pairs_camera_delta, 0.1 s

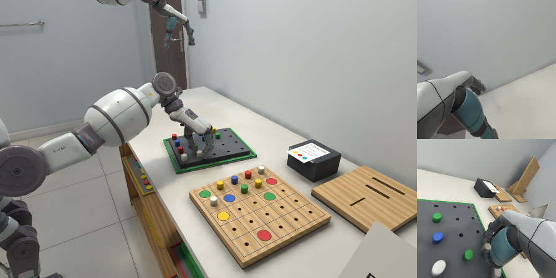R -34 45 919, 3 88 47, 89 19 -41, 10, tips 22 44 152, 33 74 154, 9 74 154. L -134 -441 1212, 3 88 47, -77 31 -55, 119, tips 22 14 152, 30 -130 154, 6 -130 154. Camera 512, -3 -88 -47

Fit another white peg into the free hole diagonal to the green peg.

R: position x=+0 y=-7 z=-4 grip=-10 thumb thumb_x=+1 thumb_y=+13 thumb_z=-4 index index_x=-1 index_y=-6 index_z=-2 middle middle_x=-1 middle_y=-9 middle_z=-3 | L: position x=+0 y=+0 z=+0
